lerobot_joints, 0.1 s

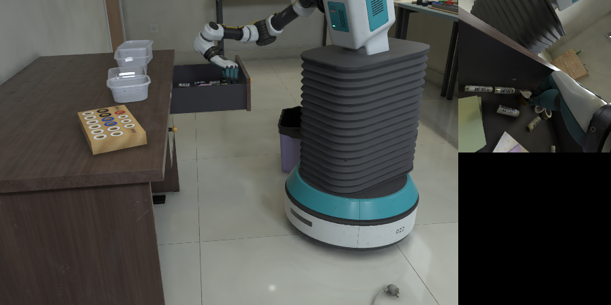R joints 22 58 105 111 -102 -98, 398 -323 625, 5 28 -96, -48 85 22, 0, tips 15 42 126, 16 54 126, 6 44 69, -10 40 60, -21 39 55. Torso joints 108. Base. Camera 1290 1174 1141, -45 -78 -42, -86 51 -3
{"j1.pos": 22.1, "j2.pos": 57.6, "j3.pos": 104.8, "j4.pos": 110.7, "j5.pos": -102.0, "j6.pos": -98.4, "grip.pos": 0, "thumb_x.pos": 15.0, "thumb_y.pos": 42.3, "thumb_z.pos": 125.8, "index_x.pos": 16.1, "index_y.pos": 53.8, "index_z.pos": 126.2, "middle_x.pos": 6.4, "middle_y.pos": 44.2, "middle_z.pos": 68.6, "ring_x.pos": -9.7, "ring_y.pos": 39.9, "ring_z.pos": 60.4, "little_x.pos": -21.0, "little_y.pos": 39.2, "little_z.pos": 55.0, "t1.pos": 108.1, "forward.pos": 0.0, "left.pos": 0.0, "turn_left.pos": 0.0}

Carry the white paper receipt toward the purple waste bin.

{"j1.pos": 22.7, "j2.pos": 60.8, "j3.pos": 106.4, "j4.pos": 114.2, "j5.pos": -100.9, "j6.pos": -96.8, "grip.pos": 1, "thumb_x.pos": 16.0, "thumb_y.pos": 59.4, "thumb_z.pos": 120.1, "index_x.pos": 18.3, "index_y.pos": 39.2, "index_z.pos": 121.2, "middle_x.pos": 6.5, "middle_y.pos": 44.2, "middle_z.pos": 66.4, "ring_x.pos": -9.7, "ring_y.pos": 40.4, "ring_z.pos": 57.8, "little_x.pos": -21.0, "little_y.pos": 40.2, "little_z.pos": 52.9, "t1.pos": 108.2, "forward.pos": 0.0, "left.pos": 0.0, "turn_left.pos": 0.0}
